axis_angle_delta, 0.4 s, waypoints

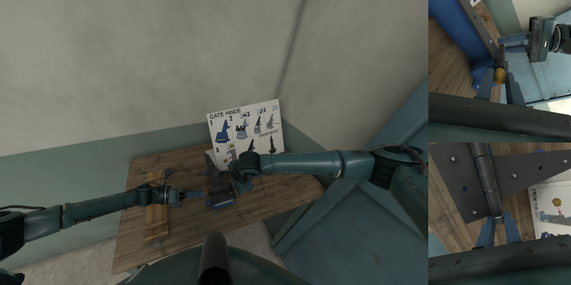R 459 -82 71, 33 9 -94, 89 31 34, 18. L 416 47 69, 14 -98 -16, -62 -21 75, 22. Base. Camera 114 0 573, 77 0 -64, 0 -100 0

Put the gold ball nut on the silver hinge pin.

right position: -0.1 0.4 0.0; rotation: 0.79 0.15 0.59 0.6; gripper: 0.0
left position: -0.1 -0.2 0.0; rotation: 0.32 -0.95 -0.02 18.6; gripper: 0.0
